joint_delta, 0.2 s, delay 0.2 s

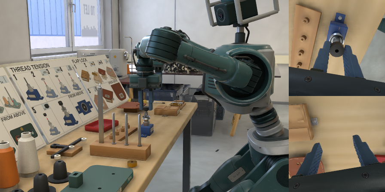R joints 116 38 -94 120 -66 91 -99, 346 -112 154, 0 0 -100, 0 100 0, 58. L joints 113 36 -102 115 109 -84 158, 377 107 105, -2 0 -100, -99 15 2, 25. Torso joints 261. Base. Camera 233 1295 358, 12 -98 -17, -99 -12 -1

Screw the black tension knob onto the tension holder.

R500499500499500500500500 L495503497503492505500476 B500500500
